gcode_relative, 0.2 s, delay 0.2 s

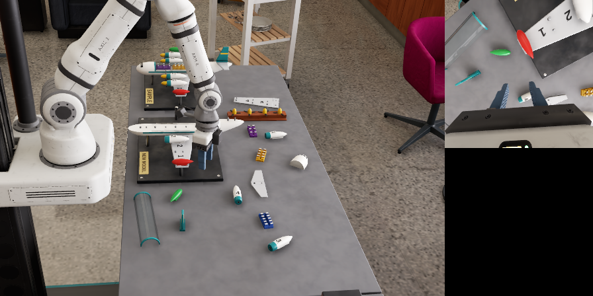R 448 41 129, 0 1 -100, 45 89 1, 44. Base. Camera 288 -1293 1073, 13 82 -55, 99 -12 5

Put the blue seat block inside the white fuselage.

G91 G1 X45.2 Y-37.2 Z-9.4 A0.1 B-0.1 C-15.8 S43.5
